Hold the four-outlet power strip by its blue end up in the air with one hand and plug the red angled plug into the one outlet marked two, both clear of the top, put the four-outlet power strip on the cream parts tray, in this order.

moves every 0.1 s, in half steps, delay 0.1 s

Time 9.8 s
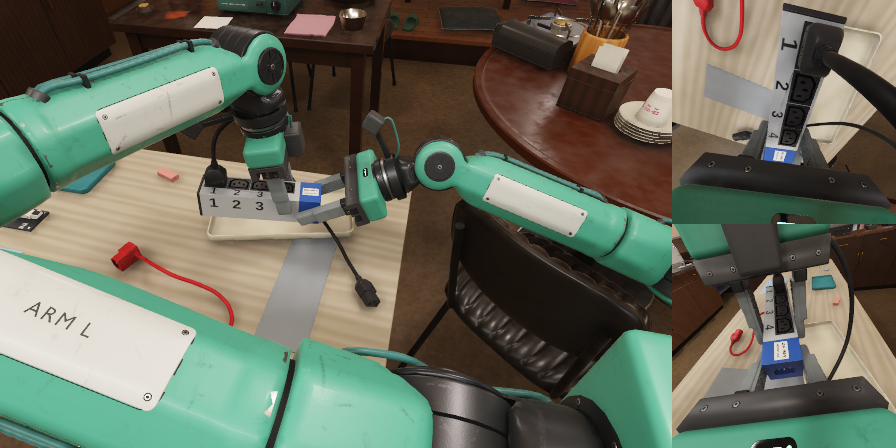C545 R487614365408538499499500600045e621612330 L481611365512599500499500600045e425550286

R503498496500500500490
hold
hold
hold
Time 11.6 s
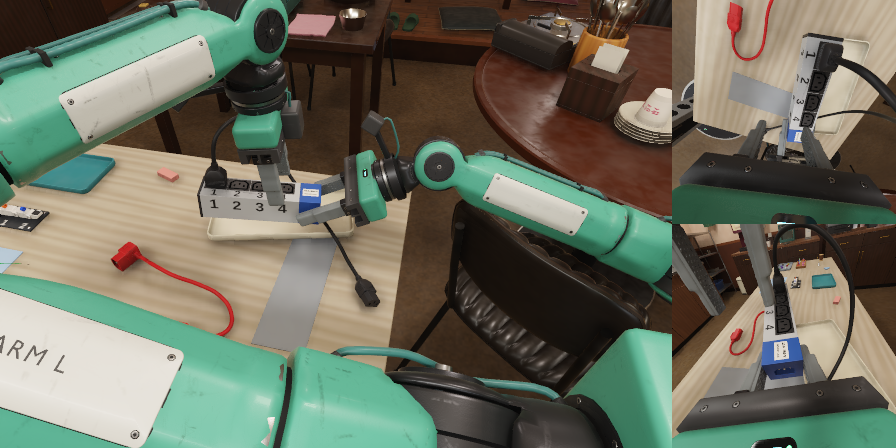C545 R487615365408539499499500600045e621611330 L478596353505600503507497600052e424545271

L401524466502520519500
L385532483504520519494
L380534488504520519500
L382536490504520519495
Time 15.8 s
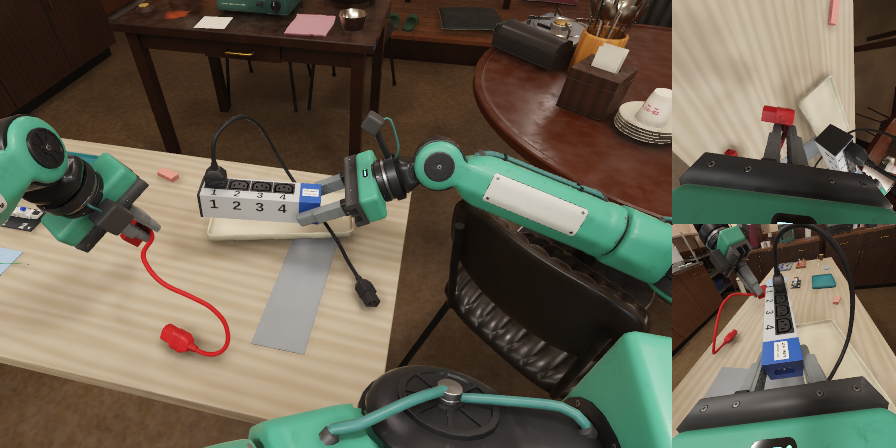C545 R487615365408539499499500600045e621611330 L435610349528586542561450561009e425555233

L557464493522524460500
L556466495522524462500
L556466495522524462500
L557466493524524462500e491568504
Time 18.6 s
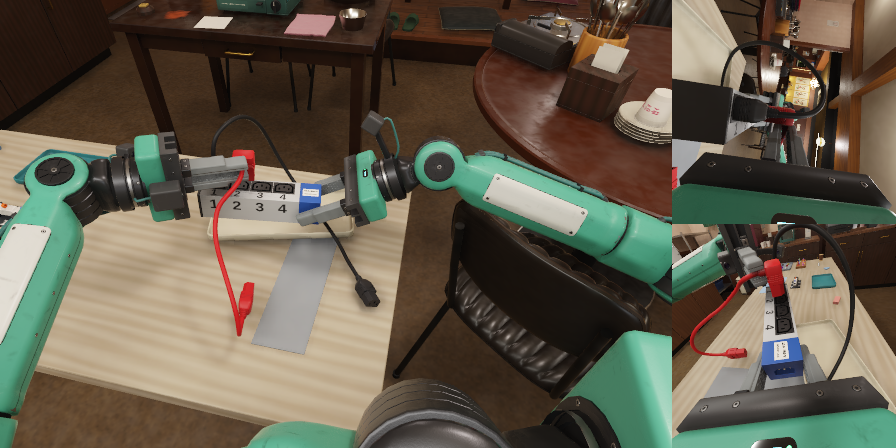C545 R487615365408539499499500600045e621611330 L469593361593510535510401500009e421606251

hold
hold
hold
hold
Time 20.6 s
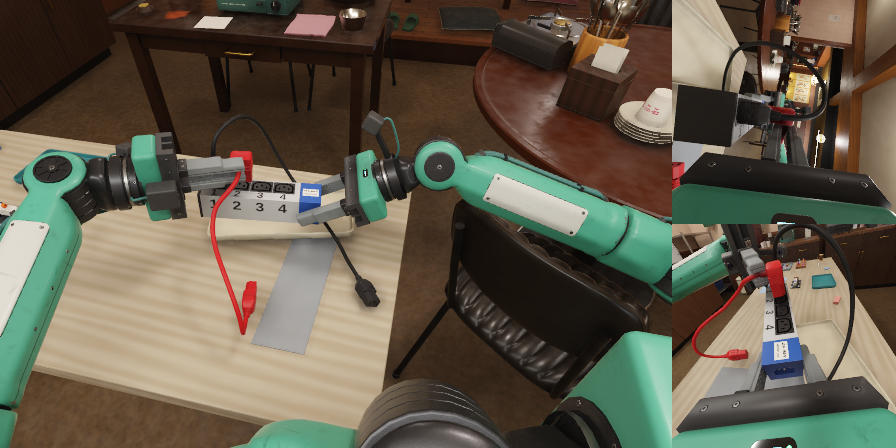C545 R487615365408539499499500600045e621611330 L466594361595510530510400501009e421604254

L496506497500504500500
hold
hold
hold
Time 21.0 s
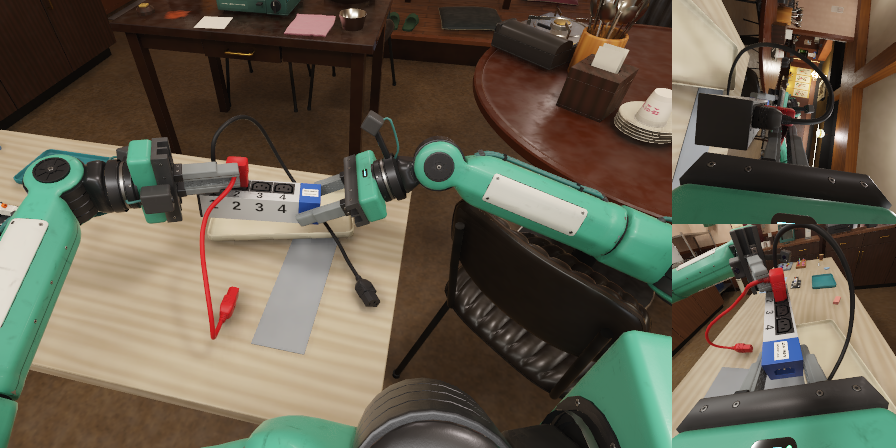C545 R487615365408539499499500600045e621611330 L465596362596509528509400501009e421604255

hold
hold
hold
hold
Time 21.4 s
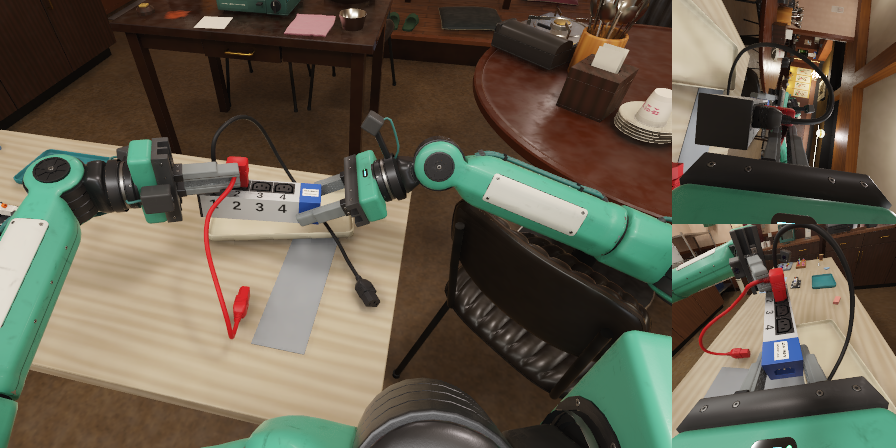C545 R487615365408539499499500600045e621611330 L465596362596509528509400501009e421604255

hold
hold
hold
hold
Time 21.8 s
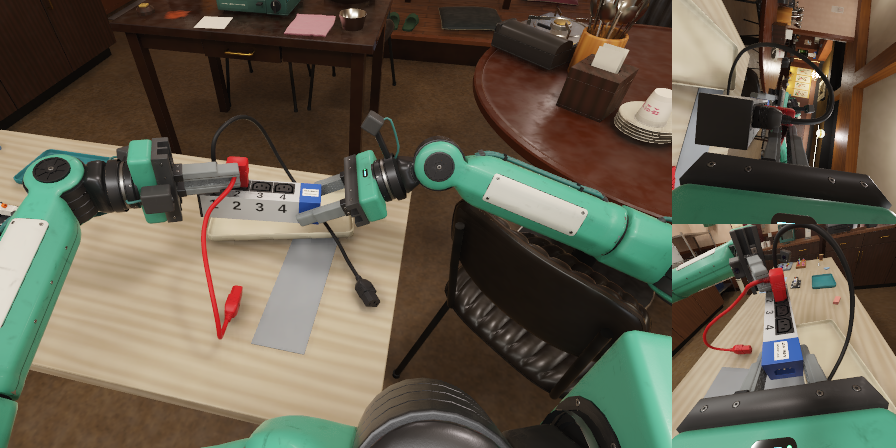C545 R487615365408539499499500600045e621611330 L465596362596509528509400501009e421604255

hold
hold
hold
hold
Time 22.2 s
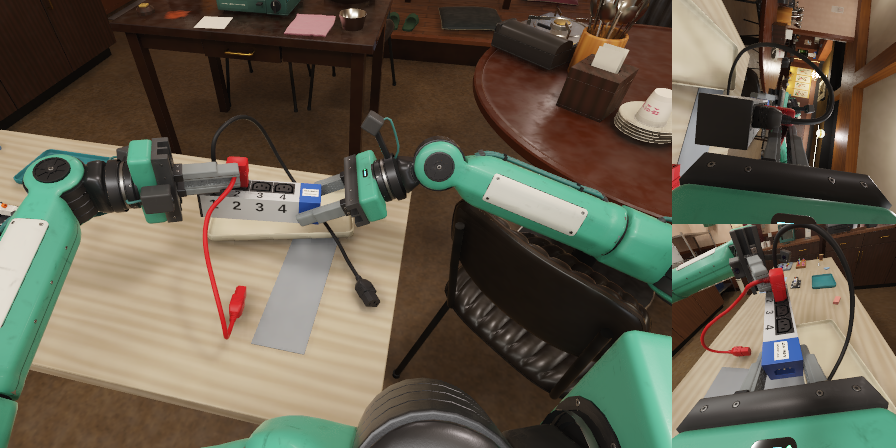C545 R487615365408539499499500600045e621611330 L465596362596509528509400501009e421604255

hold
hold
hold
hold
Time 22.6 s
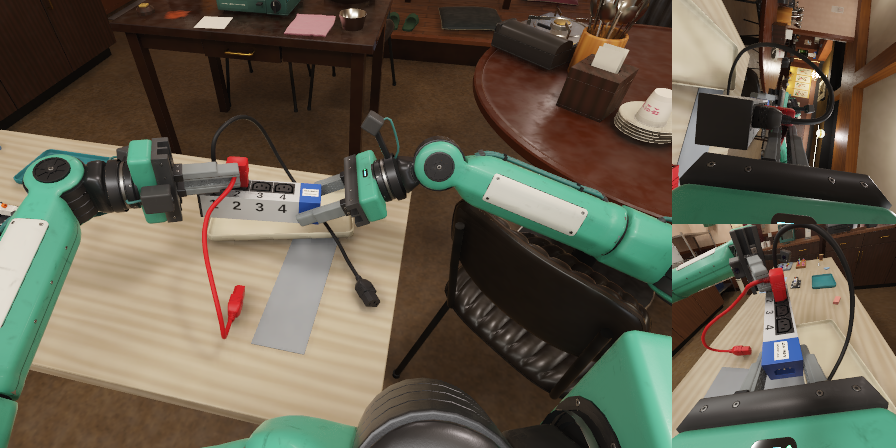C545 R487615365408539499499500600045e621611330 L465596362596509528509400501009e421604255

hold
hold
L501498496
L501500496
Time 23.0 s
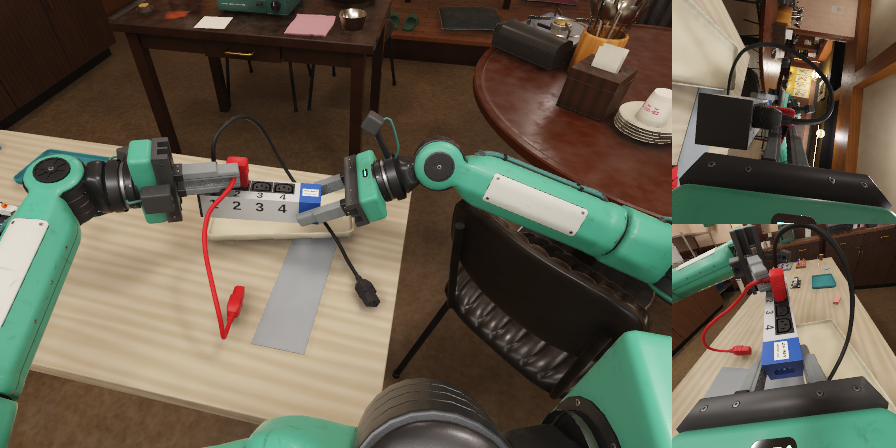C545 R487615365408539499499500600045e621611330 L465596362596509528509400501009e421604255

L501502496
L500502498
L500502498
L502502498
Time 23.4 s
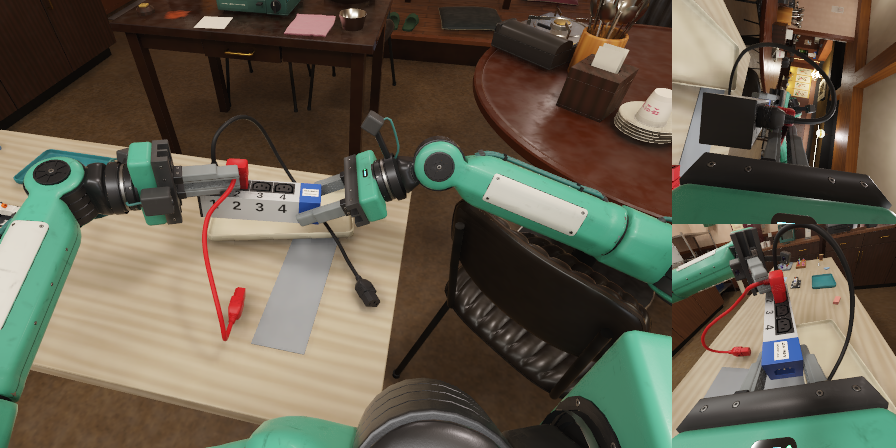C545 R487615365408539499499500600045e621611330 L465597361596509528509400501009e421604254

L503502496
L501502496
hold
hold
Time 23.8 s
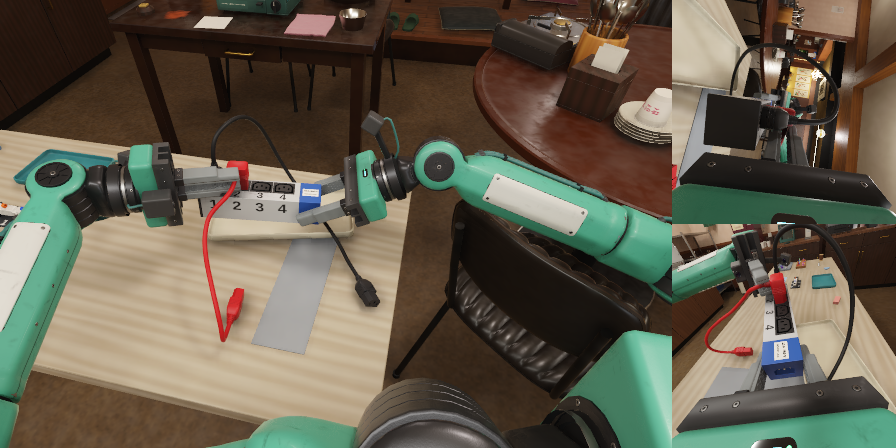C545 R487615365408539499499500600045e621611330 L465598361596509528509400500009e421604254

hold
hold
hold
hold
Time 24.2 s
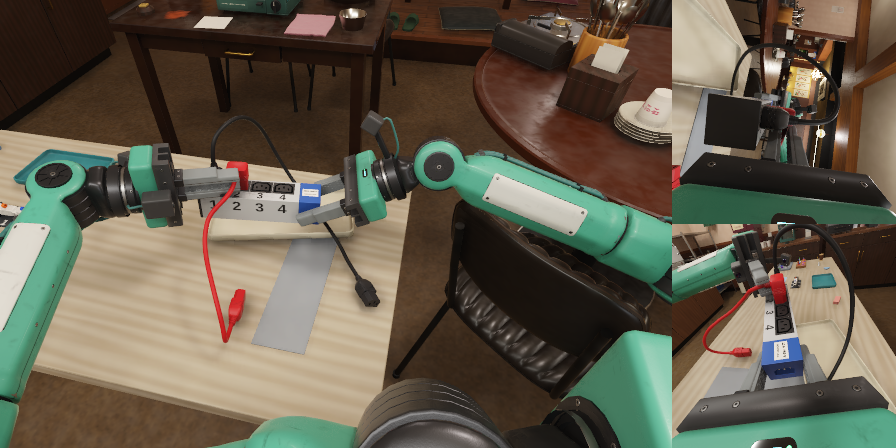C545 R487615365408539499499500600045e621611330 L465598361596509528509400500009e421604254

hold
hold
hold
hold
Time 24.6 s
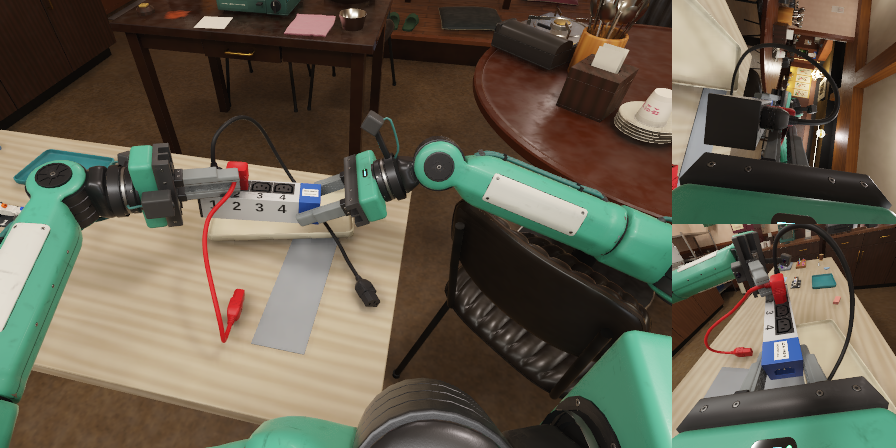C545 R487615365408539499499500600045e621611330 L465598361596509528509400501009e421604254

hold
hold
hold
hold
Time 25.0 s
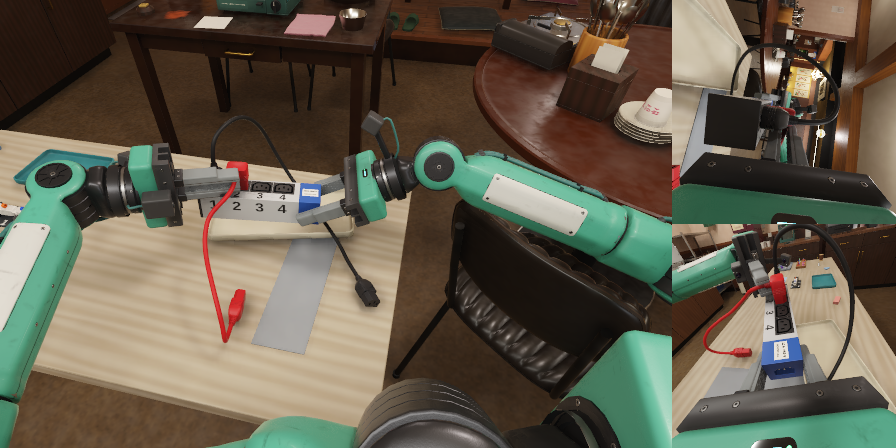C545 R487615365408539499499500600045e621611330 L465598361596509528509400501009e421604254

hold
L502498498498500500500
L502500498
L500502498
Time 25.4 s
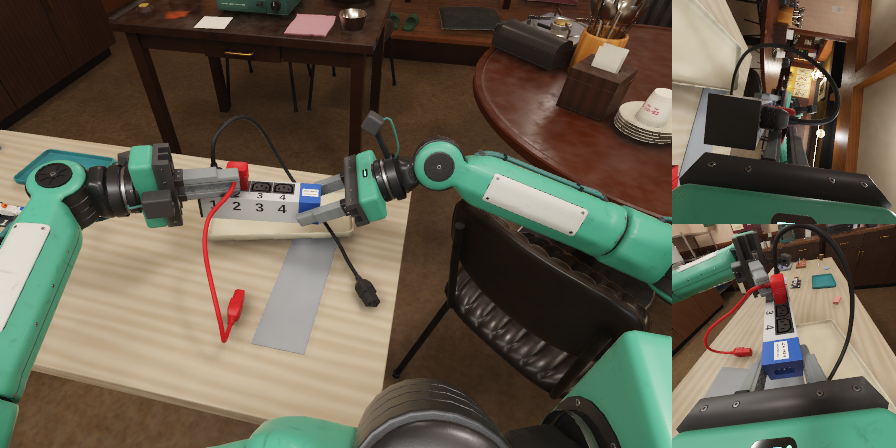C545 R487615365408539499499500600045e621611330 L465598362596509528509400501009e421604254

L500502498
L502502498
L502500498
hold
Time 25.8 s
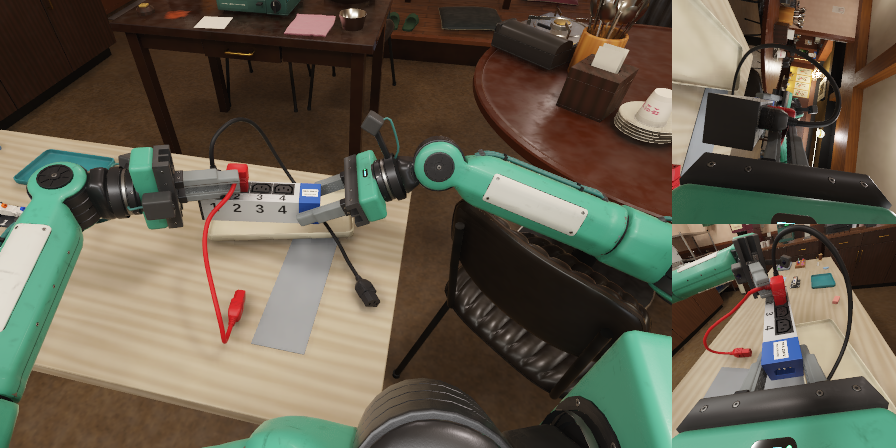C545 R487615366408540499499500600045e621611330 L465599362596509528509400501009e421604254

hold
L502498498500500498500
hold
L502500498500500498500
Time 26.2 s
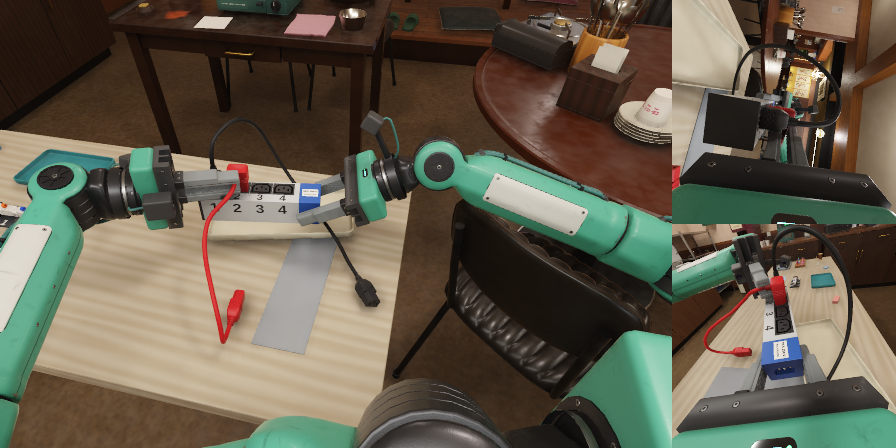C545 R487615366408540499499500600045e621611330 L465600362596508528508400501009e421604255

L500502498501500496500
hold
L500502498498500498500
L502502498498500498500
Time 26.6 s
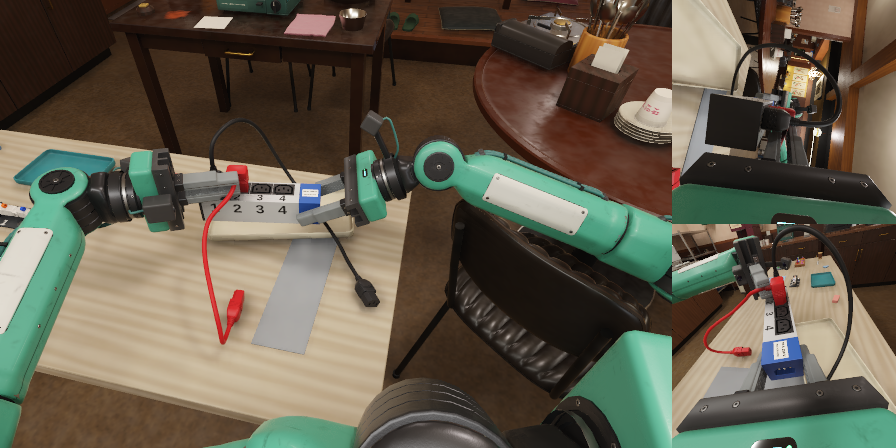C545 R487615366408540499499500600045e621610331 L465600362596506527506400501009e421605255

hold
hold
hold
L503494495
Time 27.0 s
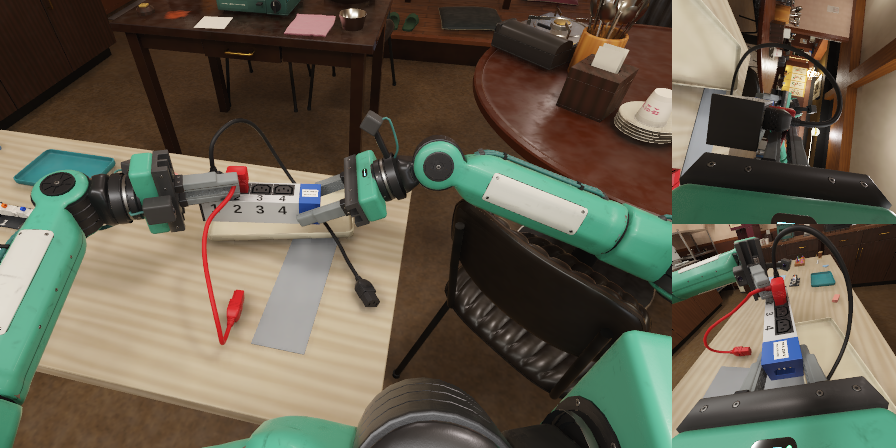C545 R487615366409541499499500600045e621610331 L465601362596505527505400501009e421605255

L504492493500498502510
L503492495500500500508
L503496496500500500500
hold
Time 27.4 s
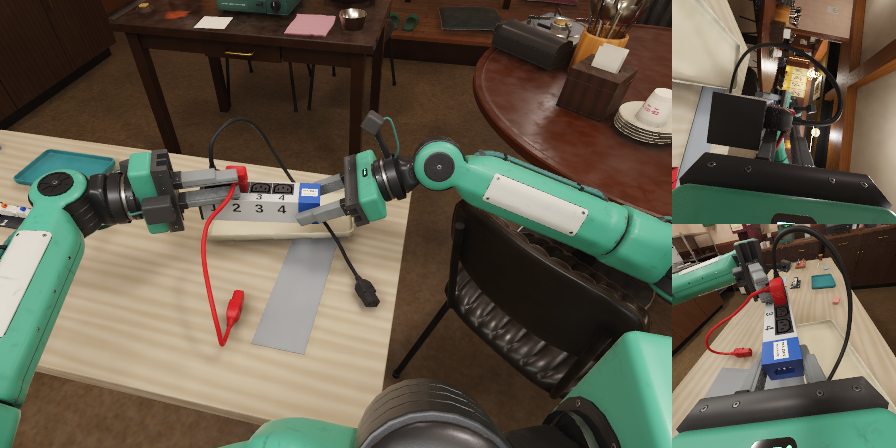C545 R487615365408539499499500600045e621611330 L465600361596505528505400501017e421605254

L500496498
L491494494
L480494488502498500500e503510495
L468494479507492504500e514540480
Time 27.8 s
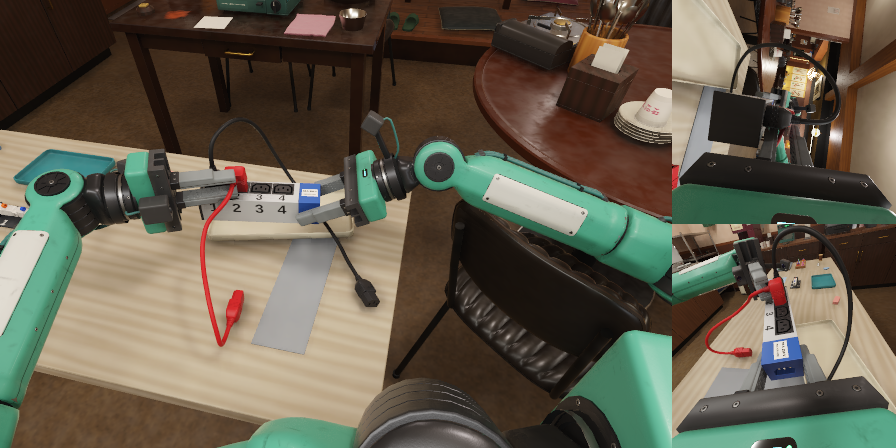C545 R487615365408539499499500600045e621611330 L462599360596506528505400501017e421606253

L459496469511484506505e520550461
L460498465515478507500e523546448
L466500467518474510529
L473506480520472510500
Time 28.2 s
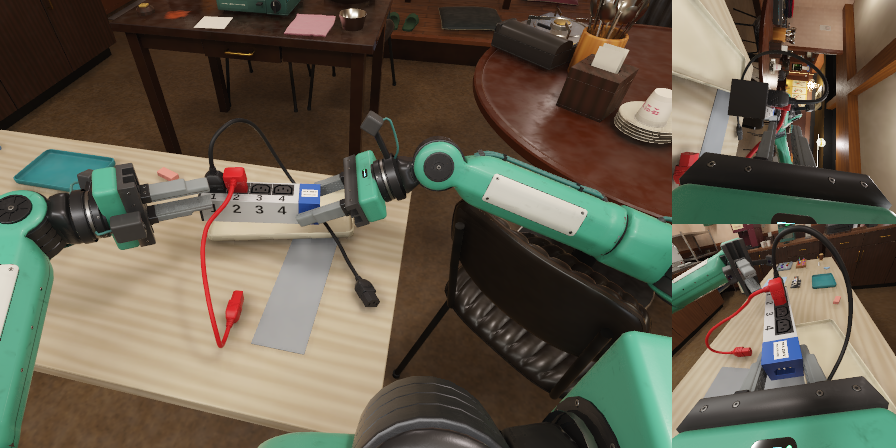C545 R487615365408539499499500600045e621611330 L454599354590507543512401492043e426616242

L480514498518472510533
L484518509519472508500
L485518513519472508533
L489518516518472510500
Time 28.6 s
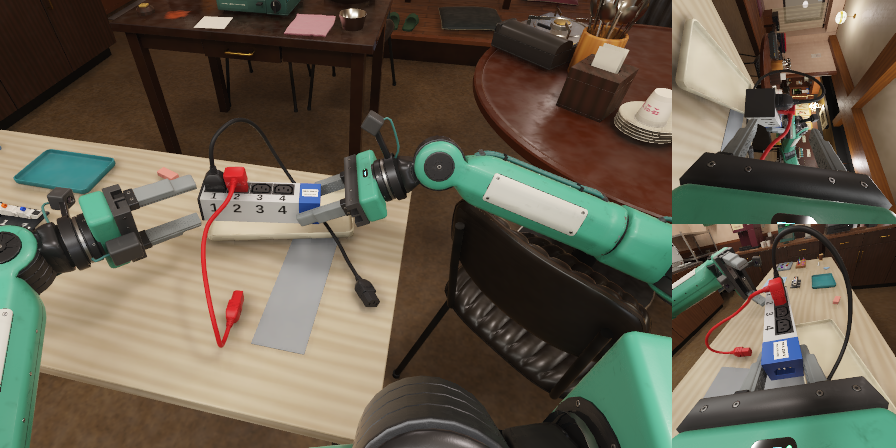C545 R487615365408539499499500600045e621611330 L449604355578506562522404482098e431623234

L496516520518476510512
L514512533513482507500
L535508548507488504500
L550504555e492506537
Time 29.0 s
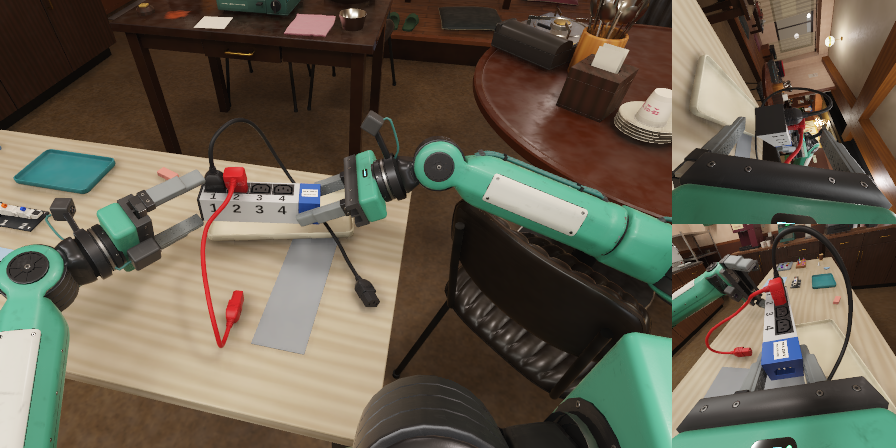C545 R487615365408539499499500600045e621611330 L452607363568503573530408476110e434627235

L554500554502498500500
L543496541
L528498524
L514498509
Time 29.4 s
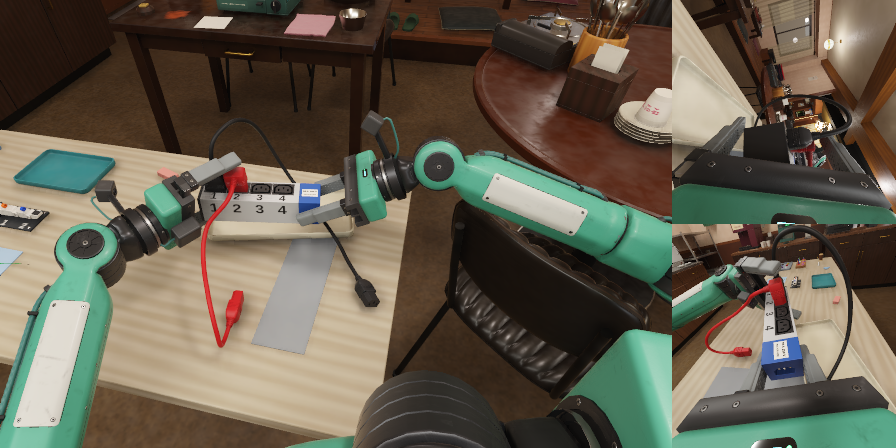C545 R487615365408539499499500600045e621611330 L461608372568503574530408476110e431626242

hold
hold
hold
L500496498500500500460
L500496498500500500460
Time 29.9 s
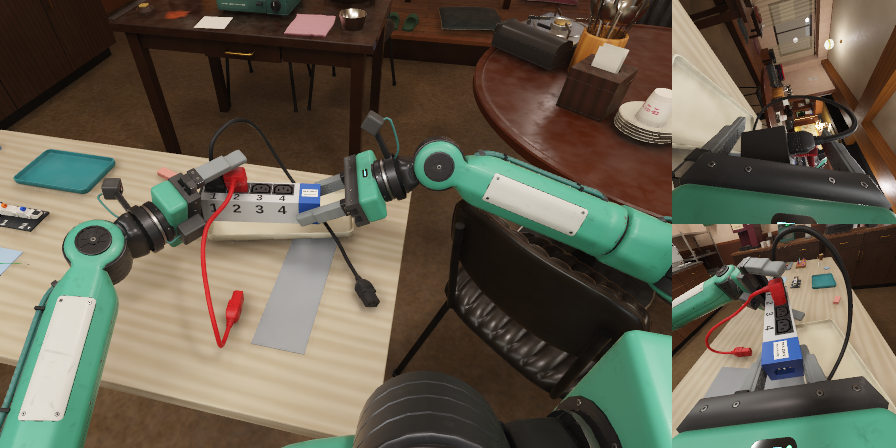C545 R487615365408539499499500600045e621611330 L461607373568503573530408476110e431626242

L503498496500500500460
L503498496500500500460
L503496496500500502460
L503496496500500502460
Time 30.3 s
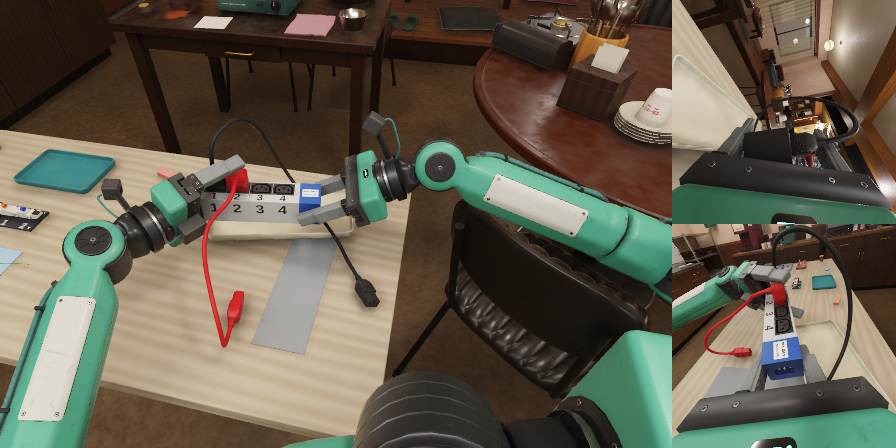C545 R487615365408538499498500600045e621611330 L461607373567503574530408476084e431626242

L503498496502500502460
hold
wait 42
R500494498
R500490498
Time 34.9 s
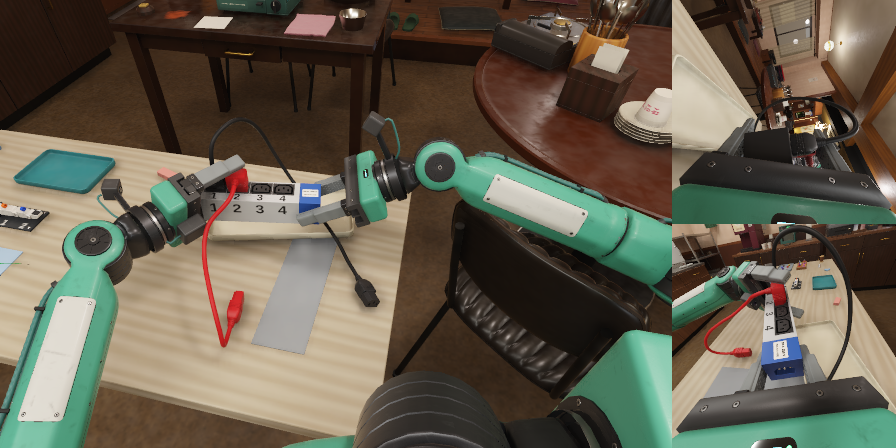C545 R487615365408538499498499600045e621611330 L461608373567503574530408476084e431626242

R500488498
R500486498
R500486498
hold
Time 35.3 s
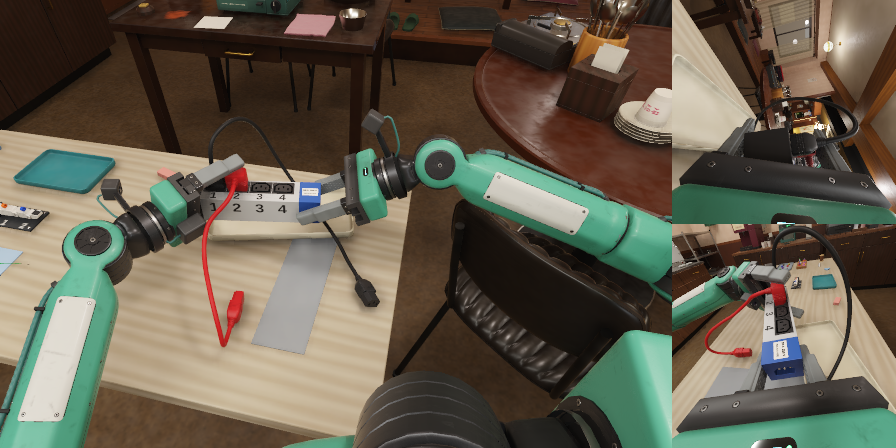C545 R487614365408540498498500600045e621610330 L461607373567502574529407476084e431626242

hold
R500490498
hold
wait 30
R500488500509502504500
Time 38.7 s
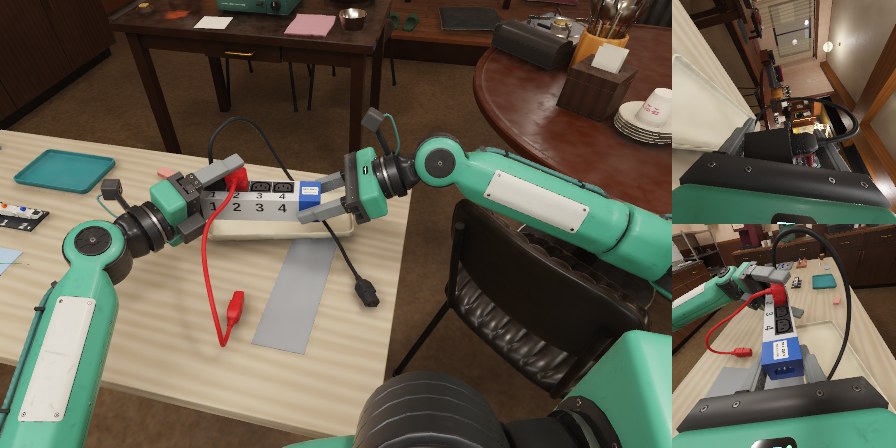C545 R487614365408540498498499600045e621610331 L461607373567502574529407476084e431626242

R502484502520502504500
hold
hold
R500490498497502505500
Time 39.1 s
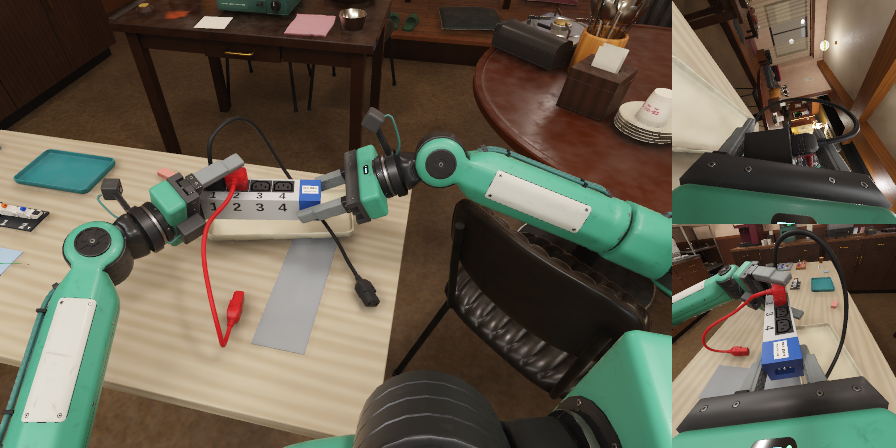C545 R487613366408540501498493600045e622609331 L461606373568500574528408473083e432628243

R499490494487502505500
R500488492479502504500 L503504496
R502490492477500503500 L503502496499500504460
R502492492481500504500 L505502497501502504460
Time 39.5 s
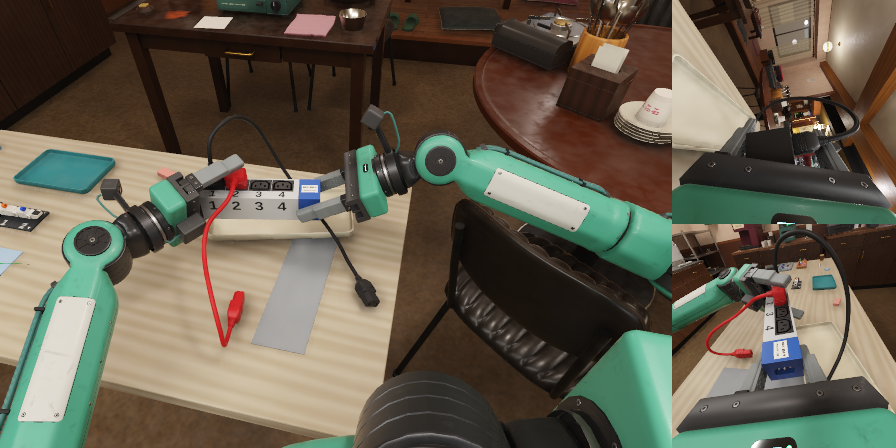C545 R487612365408540497498502600044e621610331 L461607373567502574528407477080e431626242

R501492494489500504500 L505500497503502507460
R500494498501498504500 L505500495505504507460
R500494500511500504500
R500492500510500502500e502496500
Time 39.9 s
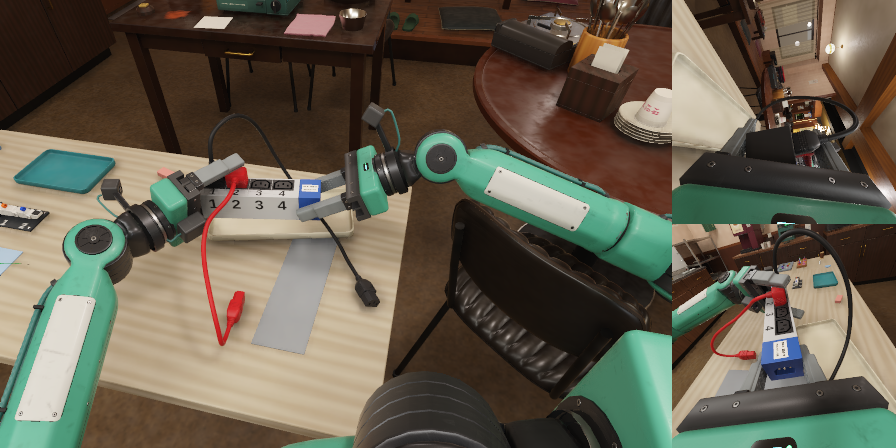C545 R487613365408539497498503600045e621610330 L461607373567503574528407478080e431626242

Re500492502
L503502496
hold
hold
